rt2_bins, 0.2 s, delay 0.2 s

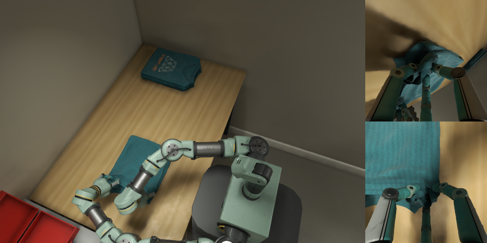R 470 85 44, -1 -45 -90, -85 47 -22, 30, tips 0 -23 146, 20 11 147, -19 12 146. L 655 82 49, -1 -64 -76, 86 -40 33, 17, tips 0 18 146, 12 -7 146, -15 -9 146. Base. Camera 133 364 1297, 22 -50 -84, -93 -36 -3

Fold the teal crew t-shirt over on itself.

0 127 135 132 138 127 128 201 128 128 128 128 128 128 128 128 128 128 136 133 139 127 129 225 128 128 128 128 128 128 128 128 128 128 128 128
